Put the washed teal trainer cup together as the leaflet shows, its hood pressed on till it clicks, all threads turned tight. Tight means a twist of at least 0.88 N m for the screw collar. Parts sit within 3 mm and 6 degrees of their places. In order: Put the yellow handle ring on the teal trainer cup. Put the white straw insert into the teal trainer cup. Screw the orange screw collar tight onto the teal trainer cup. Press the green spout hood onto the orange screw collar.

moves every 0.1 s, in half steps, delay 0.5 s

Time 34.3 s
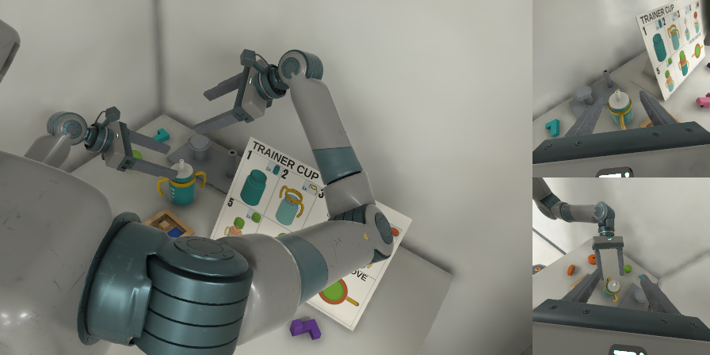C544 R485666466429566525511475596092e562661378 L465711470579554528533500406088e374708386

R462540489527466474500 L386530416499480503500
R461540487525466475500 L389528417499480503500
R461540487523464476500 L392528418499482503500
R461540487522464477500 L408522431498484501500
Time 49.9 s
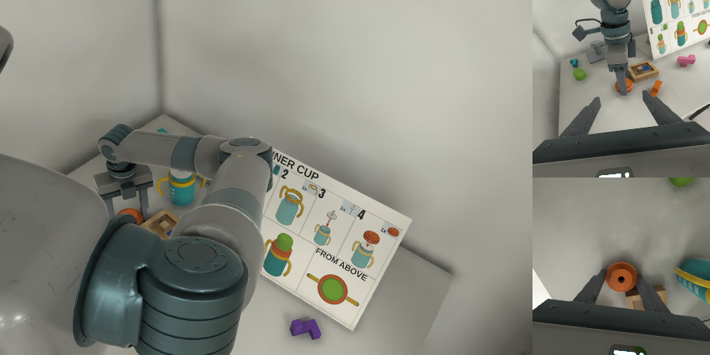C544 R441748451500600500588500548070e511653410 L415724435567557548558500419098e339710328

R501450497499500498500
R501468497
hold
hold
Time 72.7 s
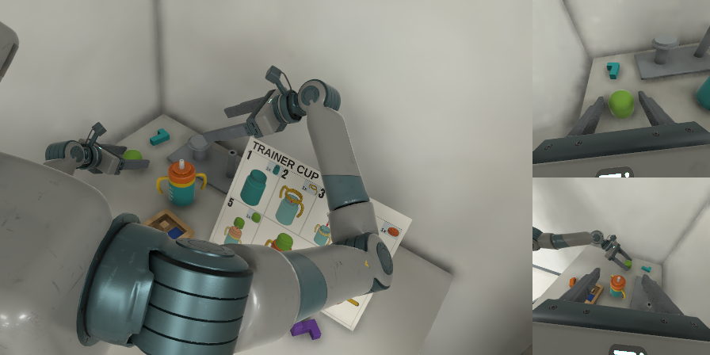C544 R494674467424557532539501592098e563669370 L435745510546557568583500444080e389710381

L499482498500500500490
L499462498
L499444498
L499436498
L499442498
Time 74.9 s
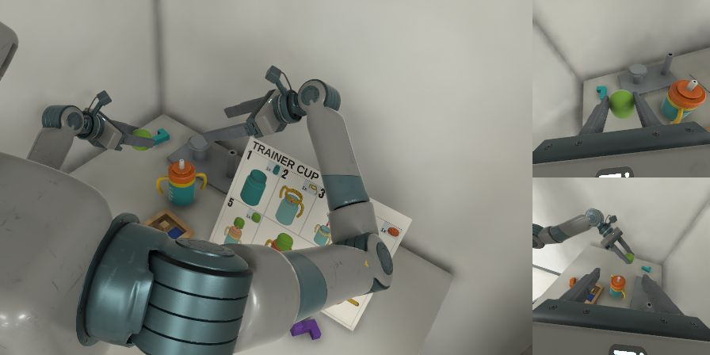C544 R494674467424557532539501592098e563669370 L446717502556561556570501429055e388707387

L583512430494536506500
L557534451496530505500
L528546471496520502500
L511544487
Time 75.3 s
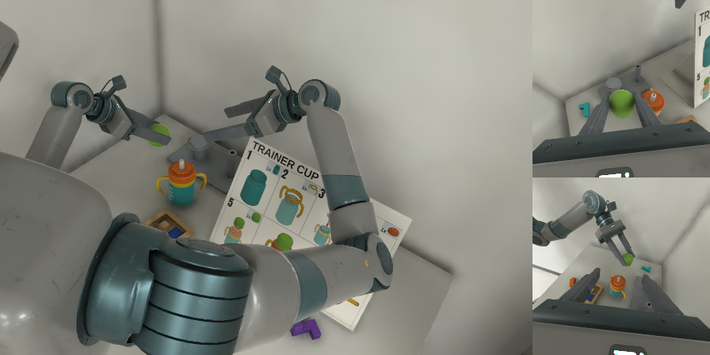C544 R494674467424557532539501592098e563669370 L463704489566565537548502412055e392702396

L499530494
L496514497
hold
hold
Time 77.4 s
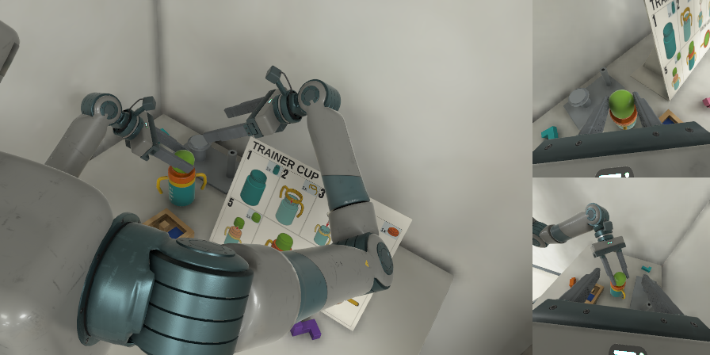C544 R494674467424557532539501592098e563669370 L477715477569569520527500404055e395702395

L496502497506500481500
L496500497506500481500
hold
hold
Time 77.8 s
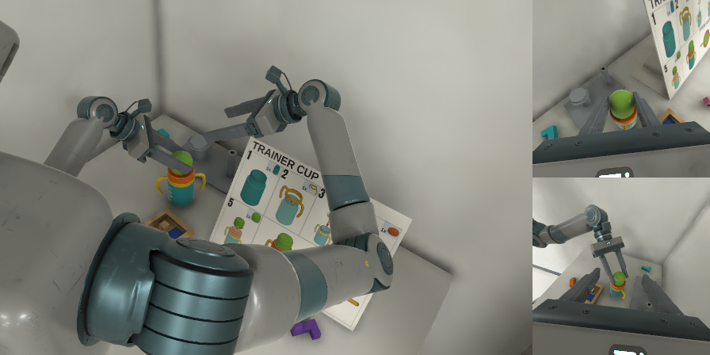C544 R494674467424557532539501592098e563669370 L476715477571567521527500404055e393703393

hold
hold
L498504496
L496510497
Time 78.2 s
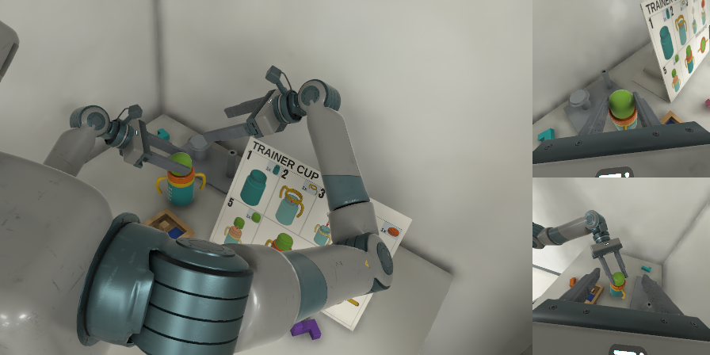C544 R494674467424557532539501592098e563669370 L476716477578559522527500404055e391706389

L496516497
L496520497
hold
hold
L499512498
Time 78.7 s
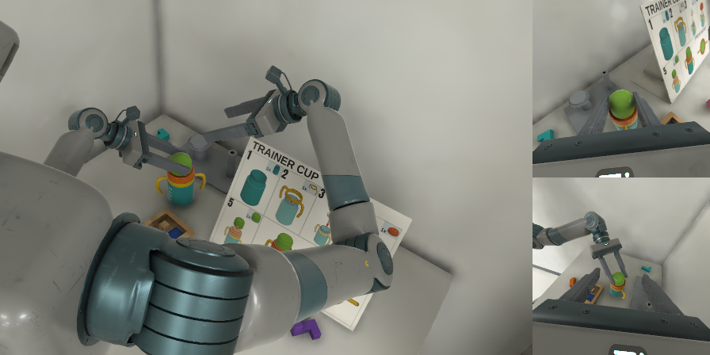C544 R494674467424557532539501592098e563669370 L476716477579557523527500404055e391706388

L499506498
L499498498
L498492496
L498486496
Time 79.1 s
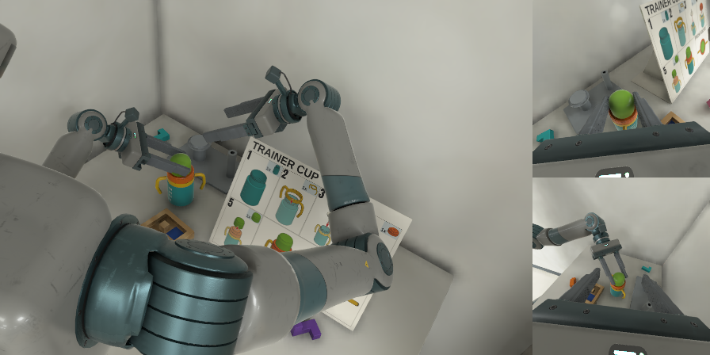C544 R494674467424557532539501592098e563669370 L475716477579556523527501404055e391706388

L496480497
hold
hold
hold
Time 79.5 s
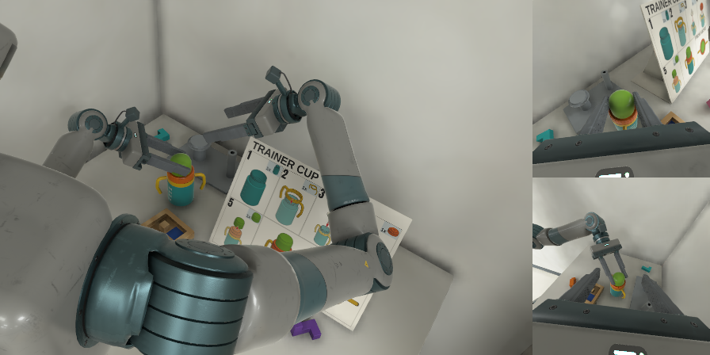C544 R494674467424557532539501592098e563669370 L476716477579557523527500404055e391706388

L499496498
hold
hold
L499502498
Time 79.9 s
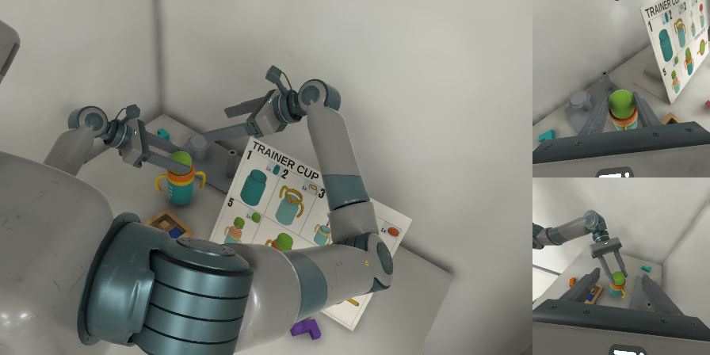C544 R494674467424557532539501592098e563669370 L476714477579557523527500404055e391706388

L496506497
L496510497
L496510497
hold
L497502499500500500525
hold
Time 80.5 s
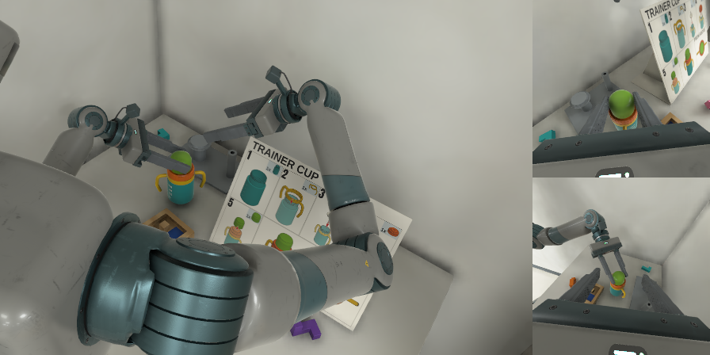C544 R494674467424557532539501592098e563669370 L476714477579557523527500404055e392706388

hold
hold
R499496498 L496496497
R506488494 L491486496
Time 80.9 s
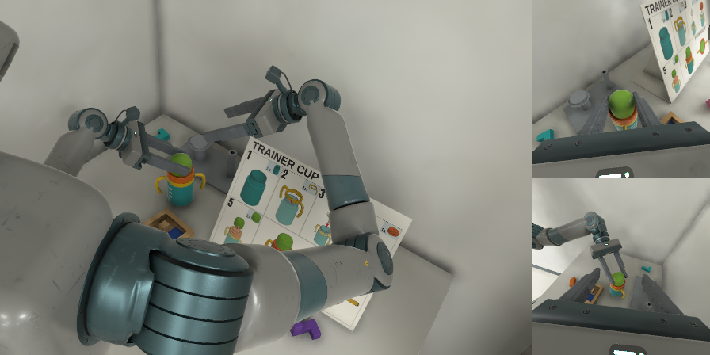C544 R494674467424557532539501592098e563669370 L475716477579557523527500404055e391706388

R518476490 L483470493
R527466487 L467448489
R534460486 L452428483e468496517
R535458485 L434418479
R535456485 L421418477
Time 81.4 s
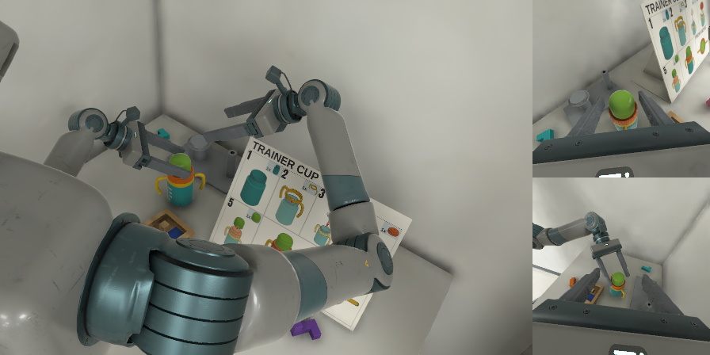C544 R494674467424557532539501592098e563669370 L475716477579557522527500404080e391706388

R534458486 L416422475
R529462486 L416430475
R520474491 L429444477
L448460483
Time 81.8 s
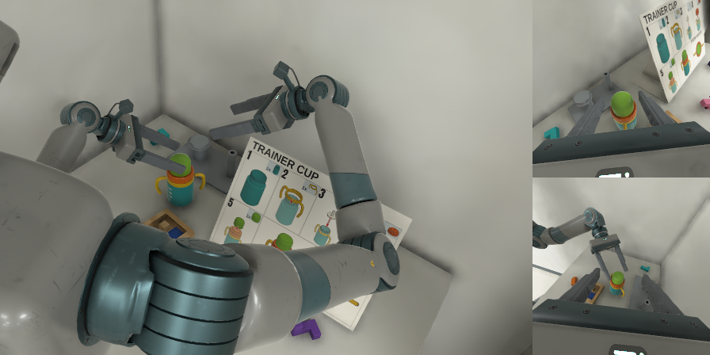C544 R499670466424557532539501592098e566667369 L471709476579557523527500404080e389706389

L469476489
hold
L494494497
R498498496
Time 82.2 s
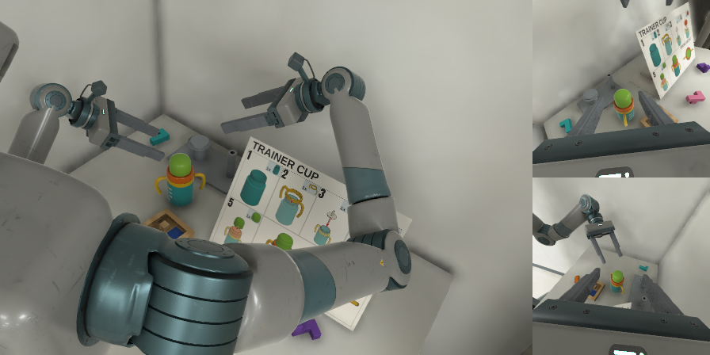C544 R505663464424557532539501592098e569663368 L458696472579557523528501404080e381706391

hold
hold
hold
hold
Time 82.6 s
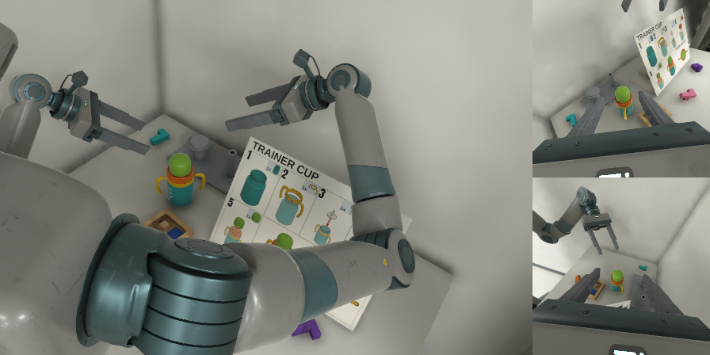C544 R506661464424557532539501592098e570662368 L452691470579557523527500404080e377705392

R495498498
hold
hold
hold
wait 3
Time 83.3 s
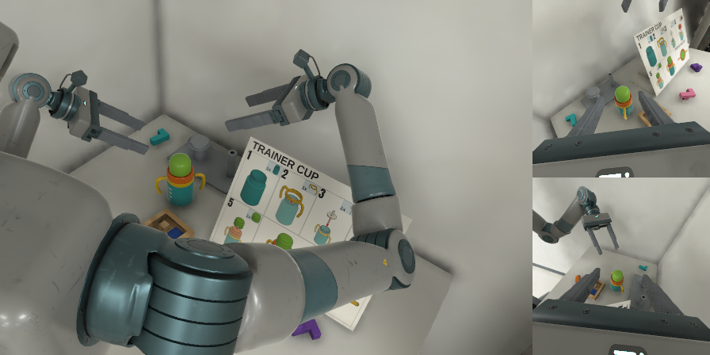C544 R506662464424557532539501592098e570662367 L451691470579557522527500404080e376705392

hold
hold
hold
hold
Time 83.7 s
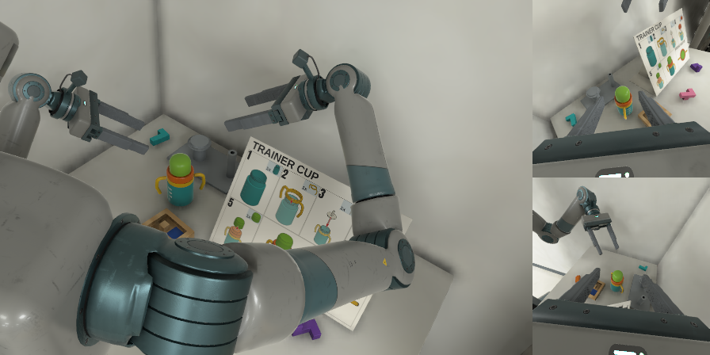C544 R506661464424557532539501592098e570662368 L451691470579557522527500404080e376705392

hold
hold
hold
hold
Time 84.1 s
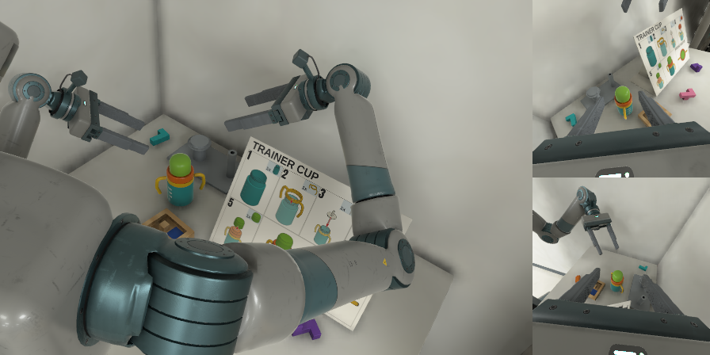C544 R506661464424557532539501592098e570662368 L451691470579557522527500404080e376705392

done
